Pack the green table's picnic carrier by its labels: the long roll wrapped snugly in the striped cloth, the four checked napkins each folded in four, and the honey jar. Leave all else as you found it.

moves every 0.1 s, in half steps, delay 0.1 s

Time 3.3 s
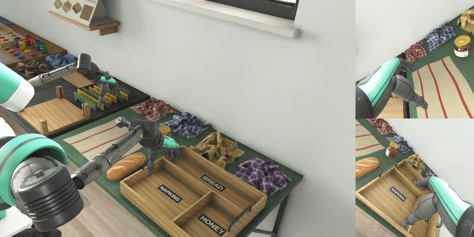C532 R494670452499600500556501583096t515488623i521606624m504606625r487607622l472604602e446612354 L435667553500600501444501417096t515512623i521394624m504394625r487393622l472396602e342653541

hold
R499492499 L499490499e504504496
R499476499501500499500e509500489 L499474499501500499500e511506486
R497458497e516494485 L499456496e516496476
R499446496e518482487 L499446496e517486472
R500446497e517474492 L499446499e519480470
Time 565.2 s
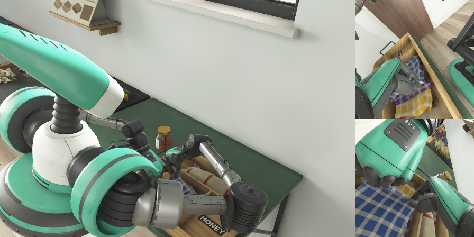C532 R504703479500600500431500573000t514537625i516552626m507545563r490543556l478542551e547645384 L485702458501600500429501570000t515462625i516447626m506455563r490457556l478458551e394660514

R493504507 L493504507
R493504507 L493504507
R493504507 L493504507
R492502509 L492504509
R492502509 L492504509
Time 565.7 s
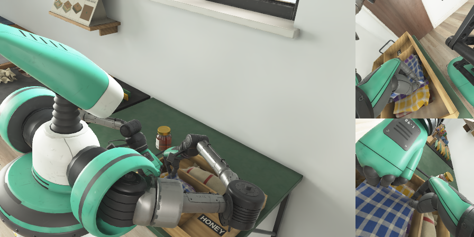C532 R502705481500600500431500573000t514537625i516552626m507545563r490543556l478542551e546645386 L483704460501600500429500570000t515462625i516447626m506455563r490457556l478458551e391658514

R493504507 L493504507
R493504507 L493502507
R493504507 L493502507
R492502509 L492502509
R493502507 L492504509
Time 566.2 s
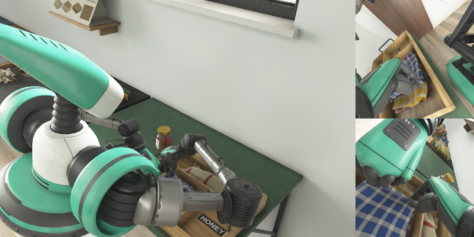C532 R500706483500600500431500573000t514537625i516552626m507545563r490543556l478542551e545646389 L481705462501600500429500570000t515462625i516447626m506455563r490457556l478458551e388658514

R495502507
hold
hold
hold
R497498501t502519493i503481492 L499500502t502481493i504519492m500500501
R496498502t502510496i502491496m500499504r500499502l501499502 L497500505502500501500t501490496i502509496m500501504r500501502l501501503
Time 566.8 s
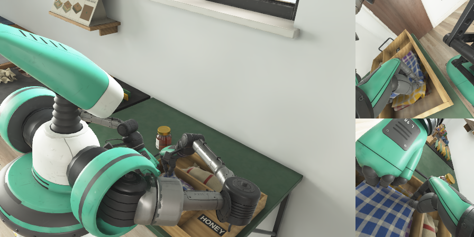C532 R499706485500600500431500573000t514537625i516552626m507545563r490543556l478542551e545647390 L480705463501600500429500570000t515462625i516447626m506455563r490457556l478458551e386657514

R495498504t501498499i499507500m500500507r500498507l500499503 L494498505t500503499i499495499m500502508r500502506
R495500504t500492499i497513500m500499510r500498506l500499505 L494498505t500509500i499489500m500500507l501502507
R495500504t500490500i497513499l500499504 L495498504t500511500i499488499m500500504r500501504l500501504
R495500504m500500502r500500502 L495500504i499490500m500500502r500500502
Rt499497501i499503500m499500502r500500502l500500502 Lt500503500i499496500m500500502r500500502l500500502
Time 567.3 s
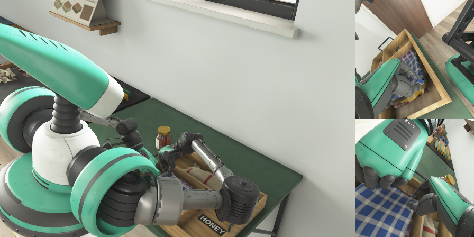C532 R498706486500600500431500573006t515532624i516562626m507544572r490541562l478540556e544647391 L479705465500600501429500570006t515468624i516439625m506456571r490459562l479461557e385656514

Rr500500502l500500502 Lm500500502r500500502
Rt500501500r500500502 L500498500i500501500m500500502r500500502
Ri500499500r500500502 Li500501500m500500502r500500502l500500501
Rl501500501
Rr500499501 Lr500501501
Rl501499501 Lr500501501l501500501
hold
R500496500 L500498500
R496486502 L496488502
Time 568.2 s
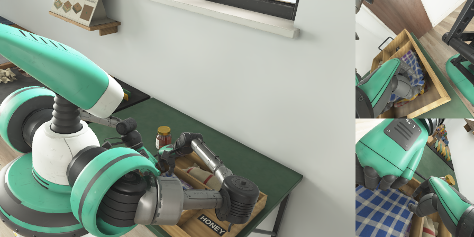C532 R498706486500600500431500573010t515529624i515565626m506543574r490540566l479539559e544647392 L478705465500600501429500570011t515472624i515435625m506456574r490460566l479461560e384656514

R493474507 L494476505
R493458507e503476509 L495458504499500502500
R497444505 L496444502
R500438500 L499438502
R501438498 L500438500
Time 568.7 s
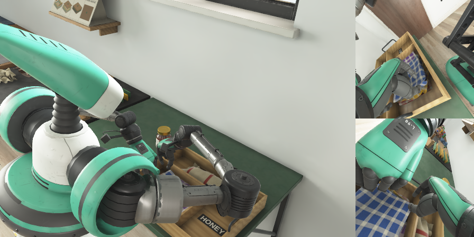C532 R497698487500600500431500573010t515529624i515565626m506543574r490540566l479539559e545643393 L477697466500600500429500570011t515472624i515435625m506456574r490460566l479461560e384653515

R501438498499504502500 L498438503
R504440498499508502500 L493442510
R508446496500510500500 L485450521498498499500
R513454492500512500500e509472484 L476458532498496499500
R517460490500512500500 L470464540500496500500
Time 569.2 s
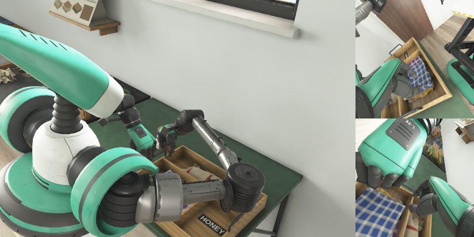C532 R498682487500600500435500576010t515529624i515565626m506543574r490540566l479539559e546636392 L476682468500600500428500570011t515472624i515435625m506456574r490460566l479461560e383648517

R518466488500512500500 L469470542
R517474490500510500500 L475478536
R512482494 L482484526500498500500
R507492497500502500500 L491492513
hold
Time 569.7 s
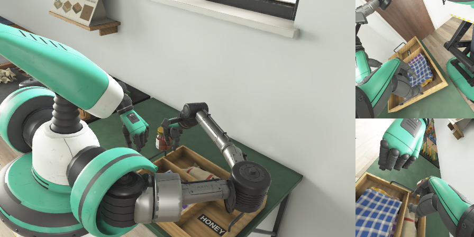C532 R502674484500600500442500581010t515529624i515565626m506543574r490540566l479539559e548632387 L469674478500600500427500568011t515472624i515435625m506456574r490460566l479461560e373641515

hold
L500500500
hold
Rt500495501i500506501m500500504
Rt500483502i499519502m499505522
Rt500469501i505531501m499528544
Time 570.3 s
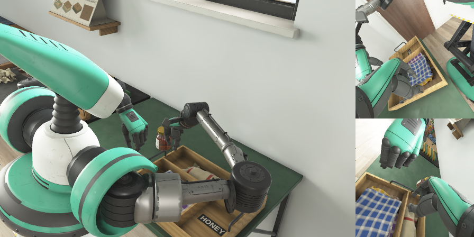C532 R502674484500600500442500582014t515527625i515568626m506543576r490540566l479539559e548632387 L468674478500600500427500568011t515472624i515435625m506456574r490460566l479461560e372641515

Rt500467499i508532498m499552545
Rt500473497i507522497m501552529
Ri505511497m501536509
Rm501519500
hold
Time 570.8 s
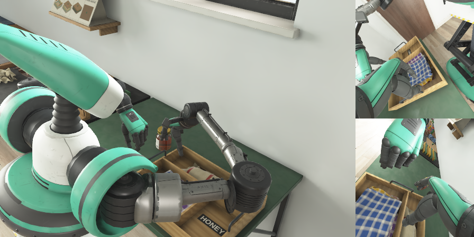C532 R502674484500600500442500582096t515489623i523603625m506600626r490540566l479539559e548632387 L468674478500600500427500568011t515472624i515435625m506456574r490460566l479461560e372641515

Rt500499500
hold
hold
R500496507500506500500 L490496510500498500500t500505500i500495500
R499494519500512500500 L479492520503496499500t500511500i500489500
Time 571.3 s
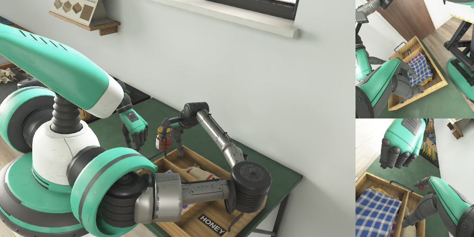C532 R502674484500600500443500582096t515487623i524601626m506606625r490540566l479539559e548632387 L468674478500600500427500568011t515472624i515435625m506456574r490460566l479461560e372641515

R497490532500520500500 L466486532504494498500t500516500i500484500
R496490541500526500500 L456484543504492498500t500518500i500482500
R495490545500528500500 L450484548504490498500t500518500i500482500
R495492545500528500500 L449484550504490498500t500518500i500482500
R495494545502526501500 L449484550504490498500t500517500i500486500
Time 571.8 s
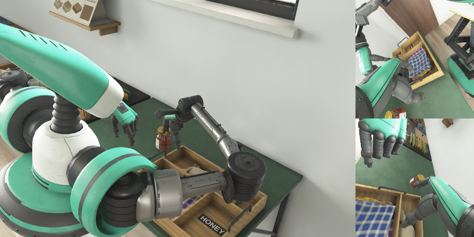C532 R501672494500600499461500592096t515488623i524601626m506606625r490540566l479539559e546630394 L458671489502600503422500562046t515494625i515411626m506456574r490460566l479461560e359632510

R495496545503526499500 L449486550504492498500t500515498i500487498
R496498548501526498500e482484541 L450488548504492498500
R495500550500526500500e479484541 L449490550505490496500e454460447
R493498549500526500500 L449490550505490496500e460466448
R493500546501524498500 L447490549505492496500
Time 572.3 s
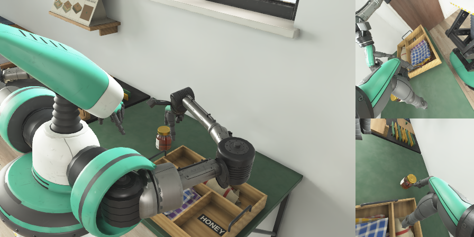C532 R500672507499600500484500599096t515488623i524601626m506606625r490540566l479539559e542626405 L445667502505600507417500555071t515512623i515396624m506456574r490460566l479461560e344619497

R493498549501522498500 L447492549506492499500
R494498547500522500500 L450492548506492499500
R494500537500518500500 L460494538504494498500
R495500528503512499500 L471496528
R498500513503506499500 L485496514
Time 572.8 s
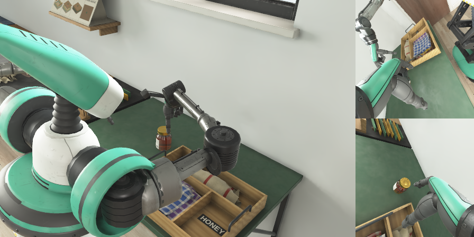C532 R498671517499600499502501600096t515488623i524601626m506606625r490540566l479539559e535625416 L433666514507599511414500550071t515512623i515396624m506456574r490460566l479461560e336613485

hold
R501500498500502500500
L501500498
hold
L500500500500498500500
